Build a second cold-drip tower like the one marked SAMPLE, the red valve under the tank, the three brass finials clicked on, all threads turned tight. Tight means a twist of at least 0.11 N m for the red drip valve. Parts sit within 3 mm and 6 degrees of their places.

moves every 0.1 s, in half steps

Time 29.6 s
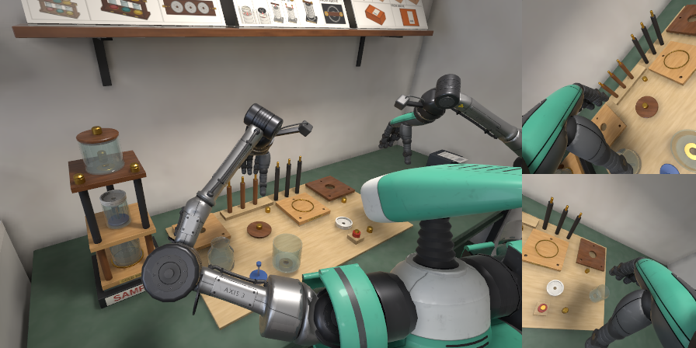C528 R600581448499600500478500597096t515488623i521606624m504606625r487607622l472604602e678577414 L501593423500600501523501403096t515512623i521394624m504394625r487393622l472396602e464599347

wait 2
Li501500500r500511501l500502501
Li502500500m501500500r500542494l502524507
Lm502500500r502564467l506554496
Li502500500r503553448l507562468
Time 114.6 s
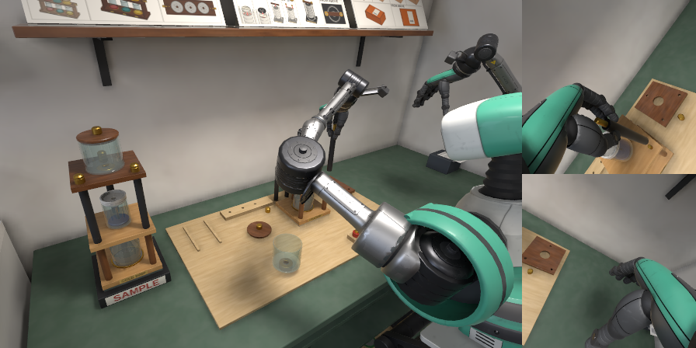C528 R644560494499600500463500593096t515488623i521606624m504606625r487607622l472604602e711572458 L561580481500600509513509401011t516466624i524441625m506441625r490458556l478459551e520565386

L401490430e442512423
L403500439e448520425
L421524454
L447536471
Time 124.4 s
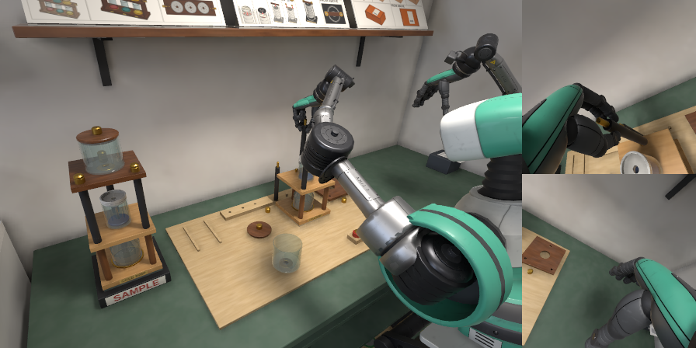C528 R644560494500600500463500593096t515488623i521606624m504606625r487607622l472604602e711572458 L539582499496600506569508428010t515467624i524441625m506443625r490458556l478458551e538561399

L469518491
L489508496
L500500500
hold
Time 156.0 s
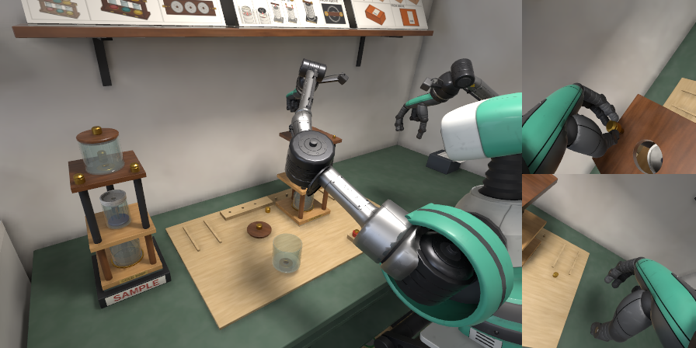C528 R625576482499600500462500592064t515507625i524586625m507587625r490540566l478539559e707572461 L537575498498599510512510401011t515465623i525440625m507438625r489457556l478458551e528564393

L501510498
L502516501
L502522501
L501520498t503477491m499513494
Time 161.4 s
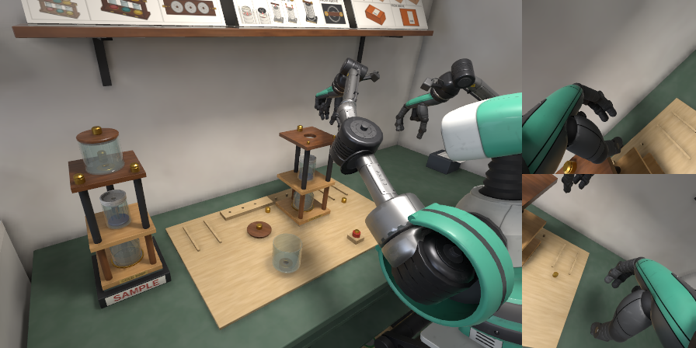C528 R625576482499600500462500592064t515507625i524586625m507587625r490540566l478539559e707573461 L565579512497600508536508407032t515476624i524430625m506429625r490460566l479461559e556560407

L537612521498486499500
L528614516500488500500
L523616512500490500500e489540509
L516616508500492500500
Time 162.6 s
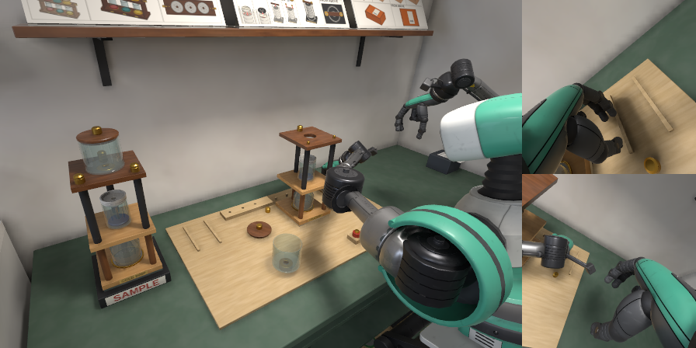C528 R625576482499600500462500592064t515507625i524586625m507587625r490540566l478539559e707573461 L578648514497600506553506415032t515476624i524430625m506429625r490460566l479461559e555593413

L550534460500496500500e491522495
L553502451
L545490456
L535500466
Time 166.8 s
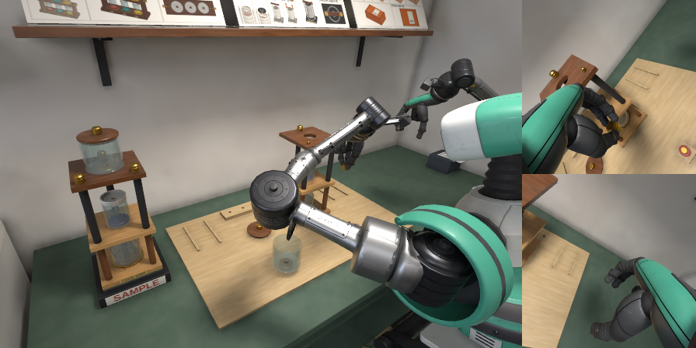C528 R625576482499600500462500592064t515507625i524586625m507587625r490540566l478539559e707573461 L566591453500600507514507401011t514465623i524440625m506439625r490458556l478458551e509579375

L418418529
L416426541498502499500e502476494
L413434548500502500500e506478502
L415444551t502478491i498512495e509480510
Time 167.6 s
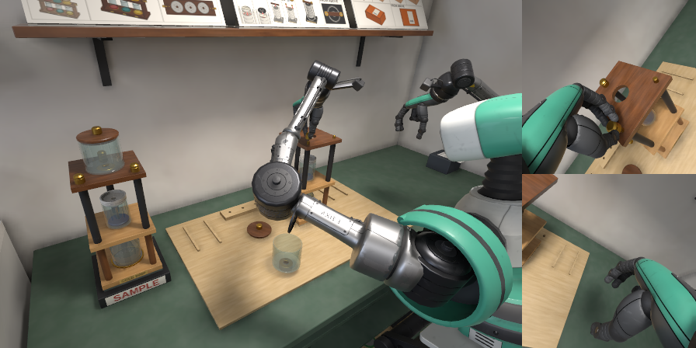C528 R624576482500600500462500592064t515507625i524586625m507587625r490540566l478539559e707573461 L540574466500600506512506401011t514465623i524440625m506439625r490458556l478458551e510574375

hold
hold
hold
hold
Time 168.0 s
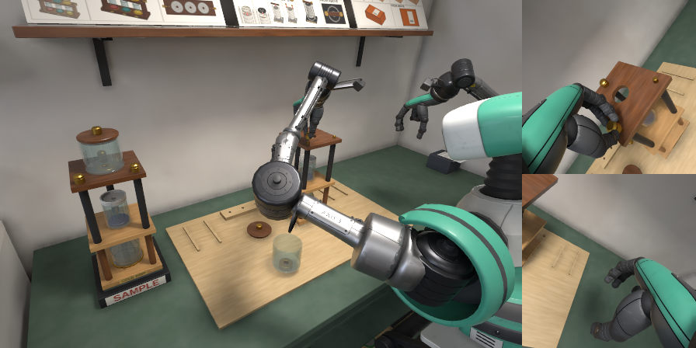C528 R625576482499600500462500592064t515507625i524586625m507587625r490540566l478539559e707572461 L540574466500600507512507401011t514465623i524440625m506439625r490458556l478458551e510573375

L499504502
L499508502
L499514502
L500516500
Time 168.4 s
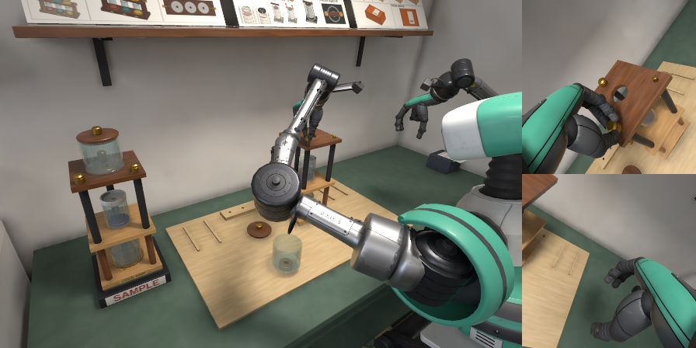C528 R625576482499600500462500592064t515507625i524586625m507587625r490540566l478539559e707572461 L540576467500600507512507401011t514465623i524440625m506439625r490458556l478458551e510574375

L500518500
L500518500
L500514500
hold
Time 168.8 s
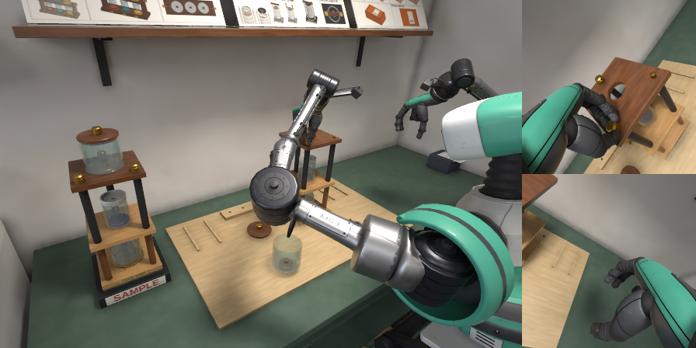C528 R625576482499600500462500592064t515507625i524586625m507587625r490540566l478539559e707572461 L540579467500600507512507401011t514465623i524440625m506439625r490458556l478458551e509576374

hold
hold
L500512500
L500522500
L500530500t502477491m500513494
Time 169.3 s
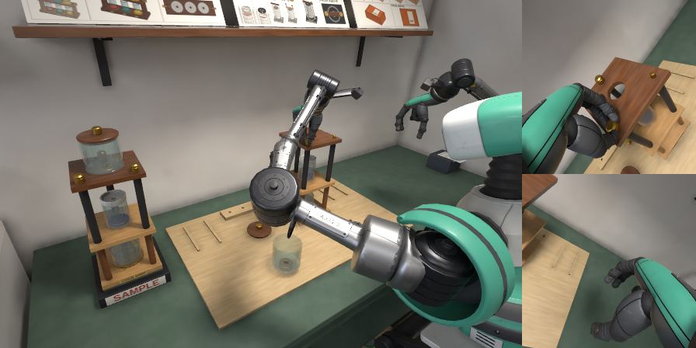C528 R625576482499600500462499592064t515507625i524586625m507587625r490540566l478539559e707572461 L540579467500600508512508401010t514465623i524440624m506439624r490458556l478458551e509576374

L500536500t503476490i497513495
L497532501498500499500t504475489i497513495m500514493
L497526501t506474488m499513494
L497518503t506473488m499514494
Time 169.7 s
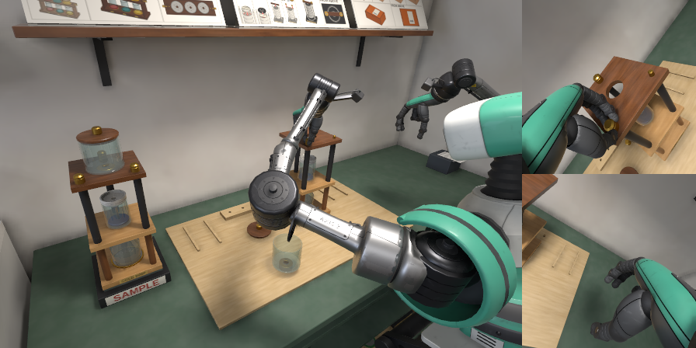C528 R625576481499600500462499592064t515507625i524586625m507587625r490540566l478539559e707572461 L540581466500600509512509401009t513463622i524441624m506438624r490458556l478458551e509577373

L499506504t506472487i497514494
L497496503
L497488501i497514495
L500488500
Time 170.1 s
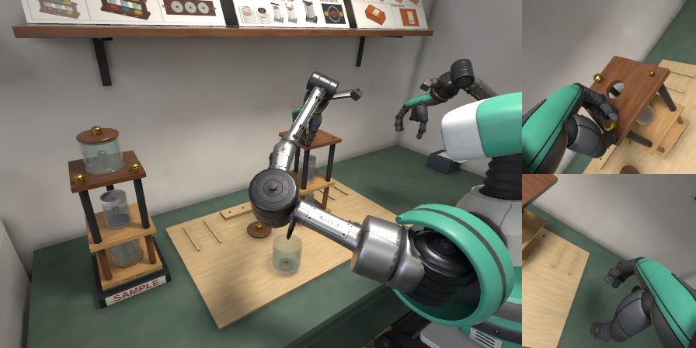C528 R625576482500600500462500592064t515507625i524586625m507587625r490540566l478539559e707572461 L540580467500600507512507401009t513463622i525441624m505438624r490458556l478458551e509577374

Lt505474488
hold
Lt504476489i496513495m500513494
Lt504477490
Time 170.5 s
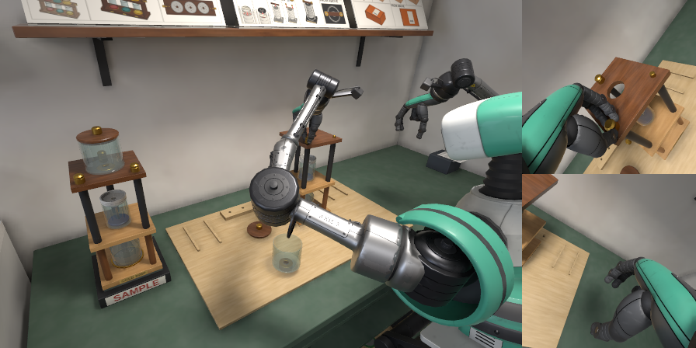C528 R625576482499600500462500592064t515507625i524586625m507587625r490540566l478539559e707572461 L540579467500600507512507401009t514463623i525440625m505438625r490458556l478458551e509576374

L501500498t504478490m500512494
L501506498t503478491i497513495m500512495
L500508500t502489496i499507498m500506498
Lt500499500i501500500m500500501
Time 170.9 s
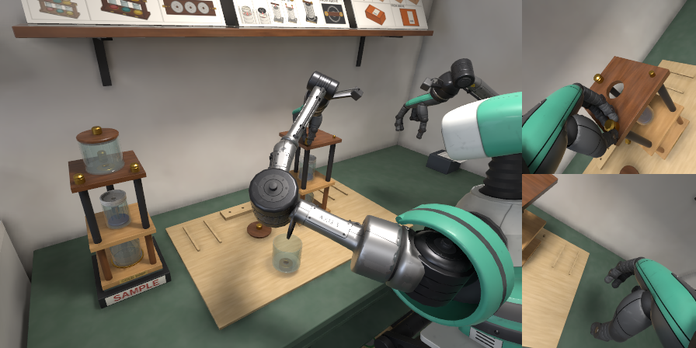C528 R625576482499600500462500592064t515507625i524586625m507587625r490540566l478539559e707572461 L540580467500600507512507401010t514463623i524440625m505438625r490458556l478458551e509577374

Lt500501500i500499500m500499500
Lt500501500i500498500m500498500
Lt500501499i499498499m500498499
Lt500502500i500497500m500498500
Lt500502500m500498500
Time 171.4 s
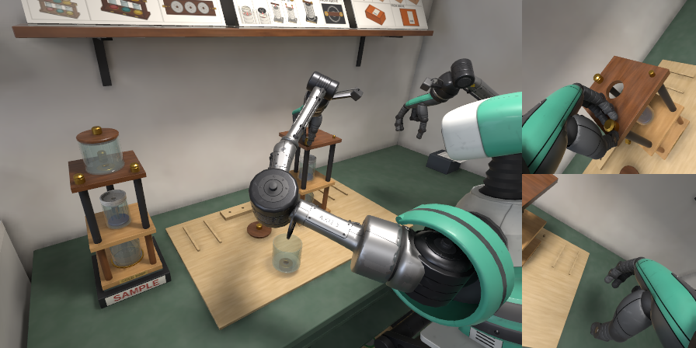C528 R625576482499600500462500592064t515507625i524586625m507587625r490540566l478539559e707572461 L540580467500600507512507401015t513466623i524437625m505435625r490458556l478458551e509577374

L501500498t500501500
L501488498m500501500
L498466499i500501500
L482458498500504500500t501507501i500495500m500496500r500502502l500501501
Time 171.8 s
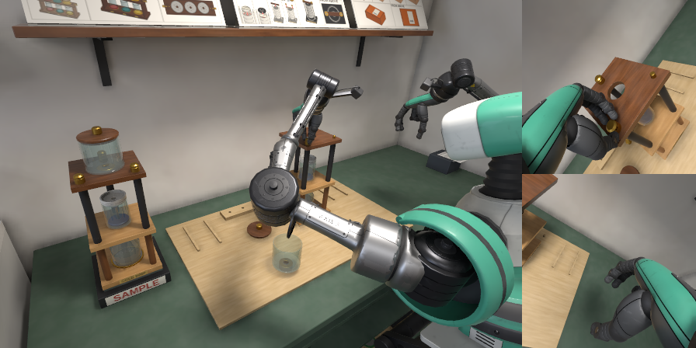C528 R624576482499600500462500592064t515507625i524586625m507587625r490540566l478539559e707572461 L540578467500600507512507401017t513467623i524435625m505435625r490458556l478458551e510576374

L453474494500508500500t501508501m501495500r500502506l501502505
L424506493500516500500t501508501i499495500r500500505l501503505
L407538493500522500500r500501504l501502505
L406564495500528500500r500500502l500500503
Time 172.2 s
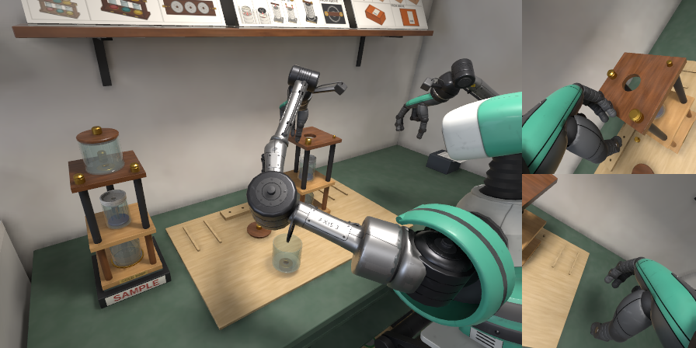C528 R625576482499600500462500592064t515507625i524586625m507587625r490540566l478539559e707572461 L527578466500600507503507400030t514475624i524430625m506430625r490459561l479461556e508578371

L420584500500534500500r500500502l500500503e480546466
L435596503500536500500t500501500r500500502
L447604507500536500500r500500502
L454606510500536500500r500500502l501500501
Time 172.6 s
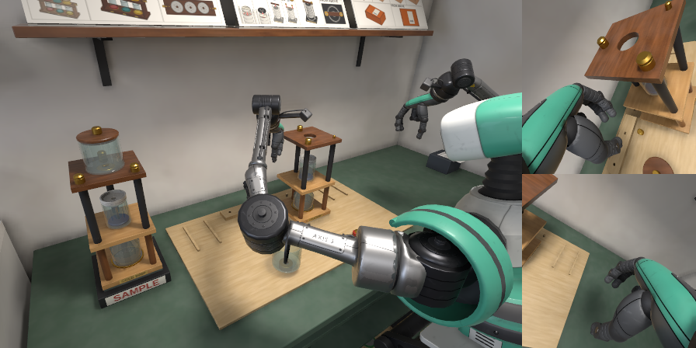C528 R625576482499600500462500592064t515507625i524586625m507587625r490540566l478539559e707573461 L513596466502600507479507402031t514476624i523430625m506430625r490459564l478461559e505588366

L458610511500536500500r500500502
L466612514500536500500
L473612518500534500500
L482612528501530503500e517536531
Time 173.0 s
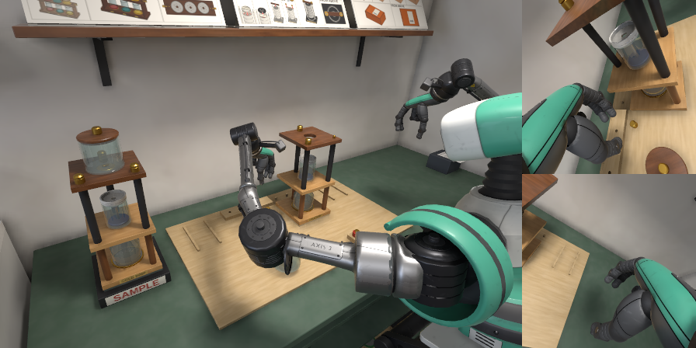C528 R624576482499600500462500592064t515507625i524586625m507587625r490540566l478539559e707573461 L506618469504600505456507410031t514476624i523430625m506430625r490460566l479461559e506598368

L490610535501524503500e520530539
L505604546501516503500
L525596557
L533582558500500500500
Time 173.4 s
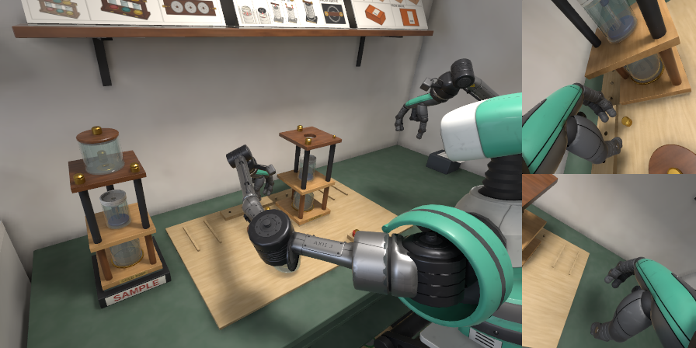C528 R624576482500600500462500592064t515507625i524586625m507587625r490540566l478539559e707573461 L506639478504600505445506417031t514476624i523430625m506430625r490460566l479461559e511604378

L527570543
L517550525
L507526511
L501506503502498501500
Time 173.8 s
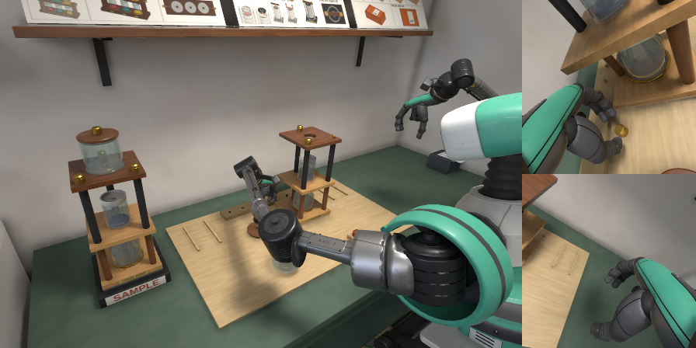C528 R625576482499600500462500592064t515507625i524586625m507587625r490540566l478539559e707573461 L510650484504600505446506416031t514476624i523430625m506430625r490460566l479461559e516608383

hold
hold
hold
hold
L500510500
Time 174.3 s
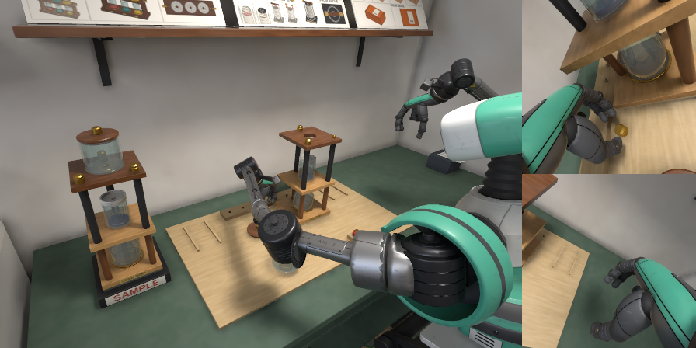C528 R625576482499600500462500592064t515507625i524586625m507587625r490540566l478539559e707573461 L510650484504600506446507416031t514476624i523430625m506430625r490460566l479461559e516608383

L500522500
L502530501
L500526500
L501518498
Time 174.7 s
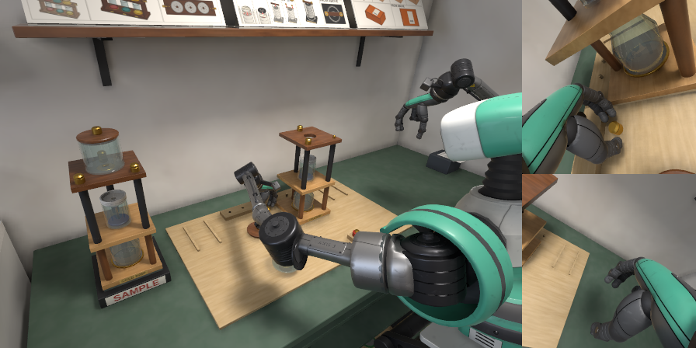C528 R625576482499600500462500592064t515507625i524586625m507587625r490540566l478539559e707573461 L510656484504600505447507416031t514476624i523430625m506430625r490460566l479461559e517610383

hold
hold
L500498500t501498500i500502500m500502500
Lt501493500i500508500m500508500
Lt501489500i500511500m500511500
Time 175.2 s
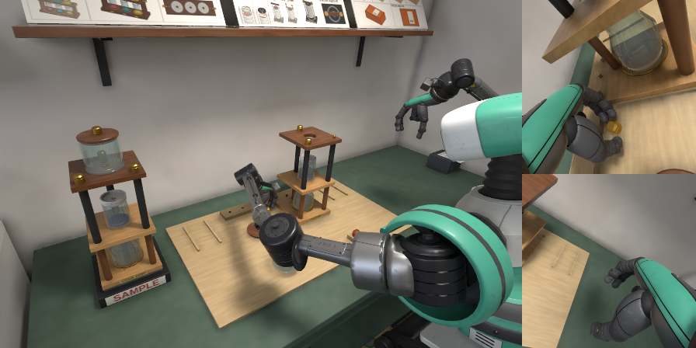C528 R625576482499600500462500592064t515507625i524586625m507587625r490540566l478539559e707573461 L510656484504600506447507416027t515474624i523432625m506432625r490460566l479461559e517610383

Lt500490500i500510500m500510500
Lt500494499i500503499m500503499
Lt502483494i499507497m499507496r500500497l500500498
L501496496t503471487i498513494m499512493
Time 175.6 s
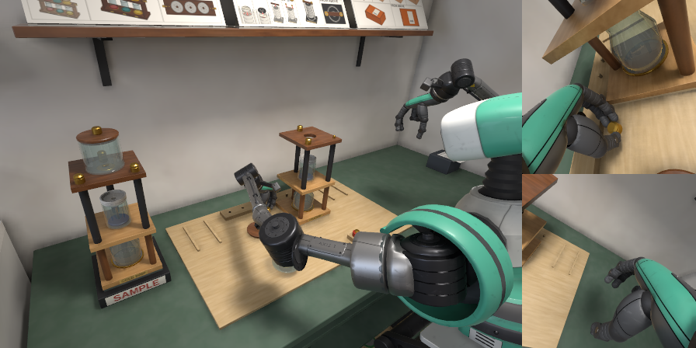C528 R625576482499600500462500592064t515507625i524586625m507587625r490540566l478539559e707573461 L510656484504600506446507416013t515467624i524439625m506439625r490460565l479461559e517610383

L505476485t503471486i497514494m499514493l501500497
L509452469500498500500t503471487i497517494m500516493r500500497e468486457
L517430445500494500500l501500498
L525424420500492500500i497518493r500500497l500500498
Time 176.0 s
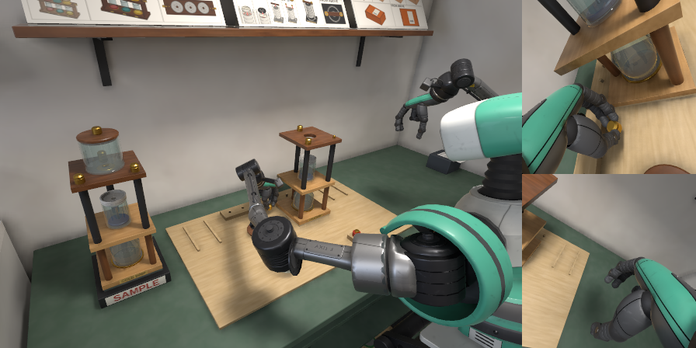C528 R625576482499600500462500592064t515507625i524586625m507587625r490540566l478539559e707573461 L512648479503600506448506415011t516465623i525440625m507440625r490460561l480461556e511608375

L534424408500492500500t503472487i496516493r500500497l500500498
L534424406499492497500t503475489i496514494m498514493l500500498
L539422412499492497500t502477490i497513495m498513494r499499497l500499498
L544420416499492497500t502478491i498513495m499512494l500499498
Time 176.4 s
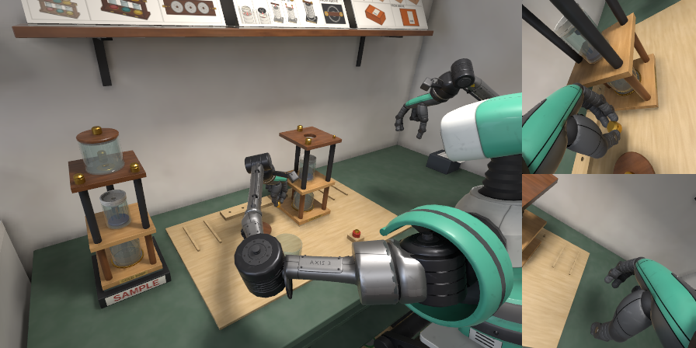C528 R625576482499600500462500592064t515507625i524586625m507587625r490540566l478539559e707573461 L519633461502600507453507412011t516465623i523440625m505440625r490460559l479460553e504605356

L551416425498494499500m500511495e485464440
L557412433498494499500i498512496r500499499l500499498
L565408446499494497500t502479492
L571406459499492497500r500499499
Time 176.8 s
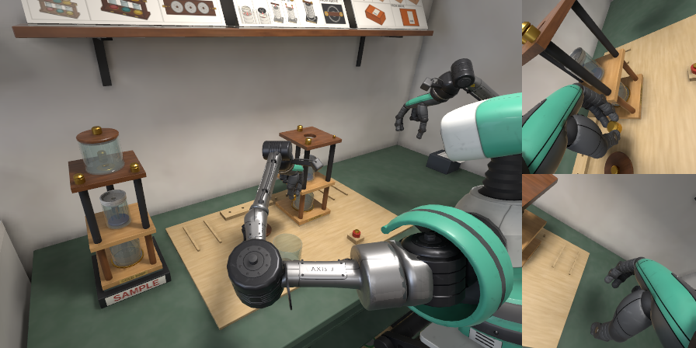C528 R625576482499600500462500592064t515507625i524586625m507587625r490540566l478539559e707573461 L530616447502600507457507410011t516465623i524440625m506440625r490458557l478459551e501598346

L576406475498492499500
L580406489498494499500
L580406508498494499500t501480492m500510495r500499499l500499500e507458566
L576408526501494498500e514454581
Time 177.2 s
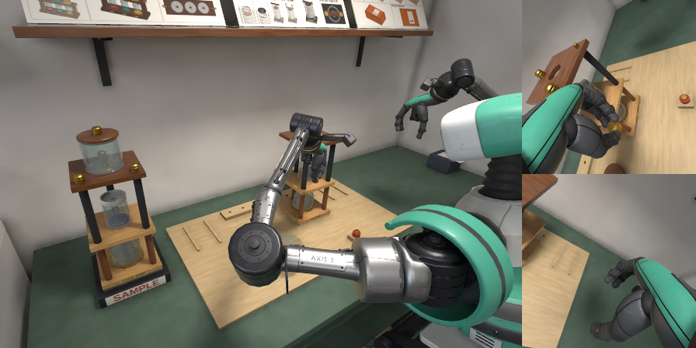C528 R625576482500600500462500592064t515507625i524586625m507587625r490540566l478539559e707573461 L545598444502600506462507408011t516466623i524440625m506440625r490458556l478459551e502591353

L568414549500494500500e524450595
L559420567500496500500e535448601
L547428584500496500500t502479491e546446600
L537438595501494498500e554448595
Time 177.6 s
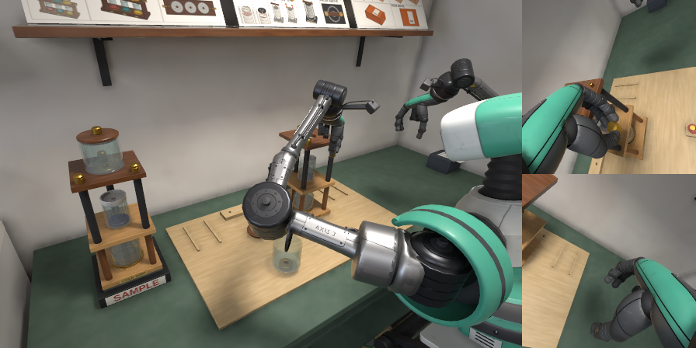C528 R625576482500600500462500592064t515507625i524586625m507587625r490540566l478539559e707573461 L557582457502600506465506407011t515466623i524440625m506440625r490457556l478458551e508581373

L529448605
L524458608502496501500t502478491i497512495m500511495
L517480591t502477491i497513495
L511498567504496501500
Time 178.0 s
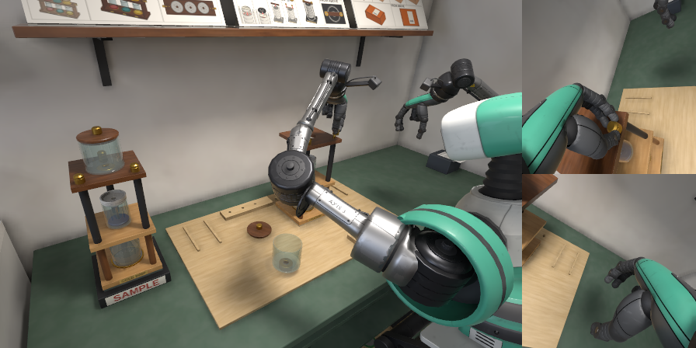C528 R625576482500600500462500592064t515507625i524586625m507587625r490540566l478539559e707572461 L563573477502600505467505406011t516466623i524440625m506440625r490457556l478458551e520573389

L504506537
hold
hold
hold
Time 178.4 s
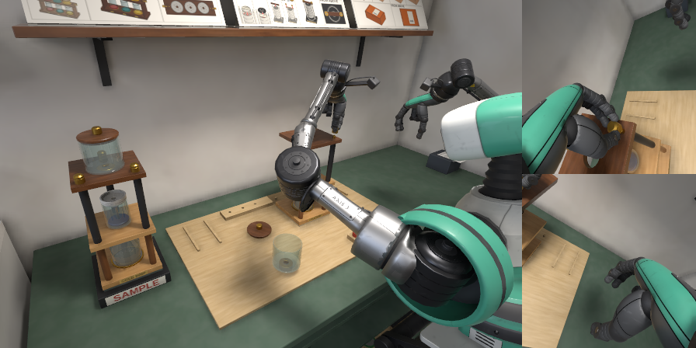C528 R624576482500600500462500592064t515507625i524586625m507587625r490540566l478539559e707572461 L563574482502600506469507405011t516466623i524440625m506440625r490457556l478458551e523573392

hold
L499504502
L499508502499500497500
L499512502
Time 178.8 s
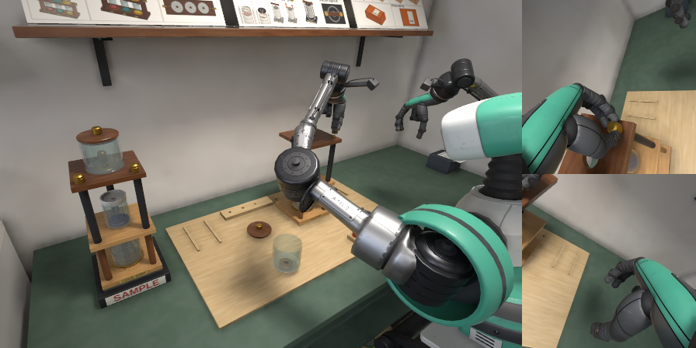C528 R625576482499600500462500592064t515507625i524586625m507587625r490540566l478539559e707572461 L563575482502600506469507405011t516466623i524440625m506440625r490457556l478458551e523573392

L498514499
L501518498
L501518498
L500512500
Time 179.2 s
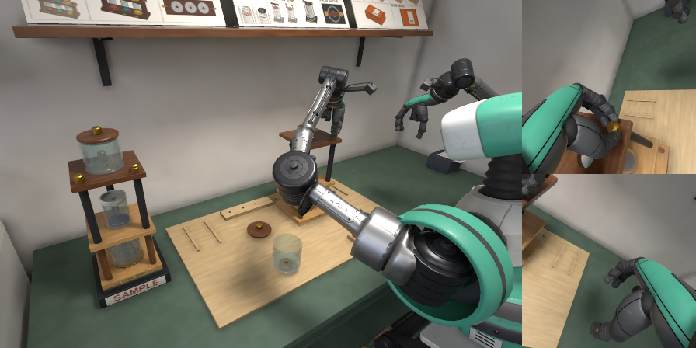C528 R625576482499600500462500592064t515507625i524586625m507587625r490540566l478539559e707572461 L563578482503600506469507405011t516466623i524440625m506440625r490457556l478458551e522575392

hold
hold
hold
L500510500
L500520500
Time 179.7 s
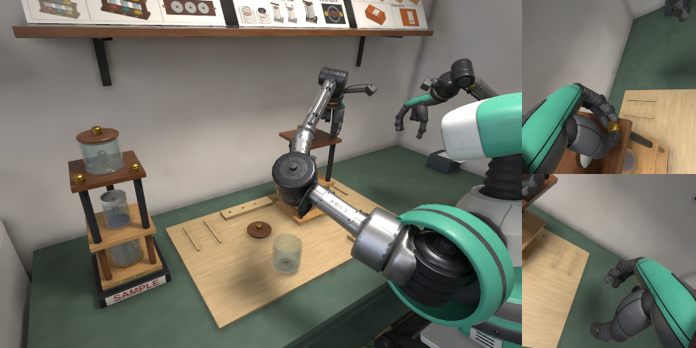C528 R625576482499600500462500592064t515507625i524586625m507587625r490540566l478539559e707572461 L563579482503600506469507405011t516466623i524440625m506440625r490457556l478458551e521576391

L498528499
L498534499497500501500
Lt503476491i497513495m499512495
Lt504475490
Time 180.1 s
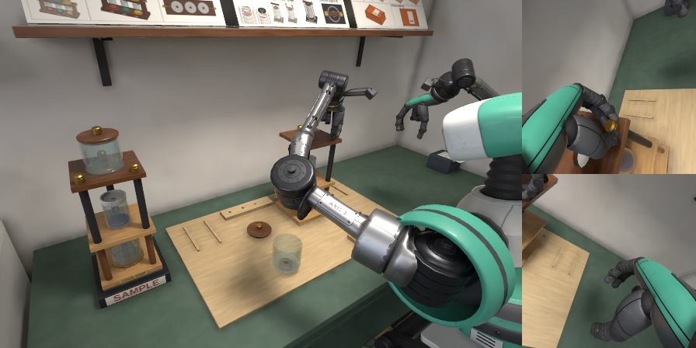C528 R625576481499600500462499592064t515507625i524586625m507587625r490540566l478539559e707572461 L563581482503600507469508405010t515465623i524441625m506440624r490457556l478458551e521577391

L499514504m499513494
L499504504
L499496502
L500488500
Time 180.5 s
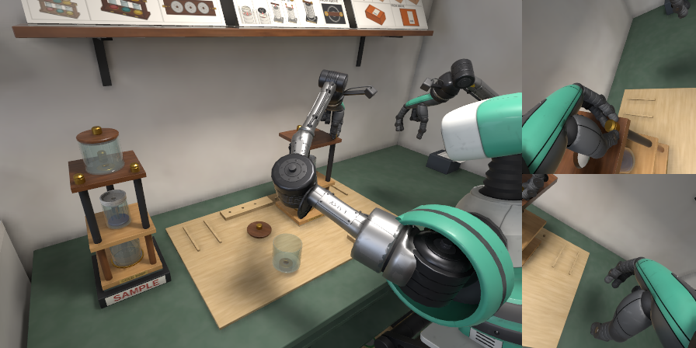C528 R625576482499600500462500592064t515507625i524586625m507587625r490540566l478539559e707573461 L563580482503600506469506405009t515465623i524440625m505441624r490457556l478458551e521577392

L501486498t503476490i498512495m500511495
hold
Lt502478491i498511496m500510496
hold
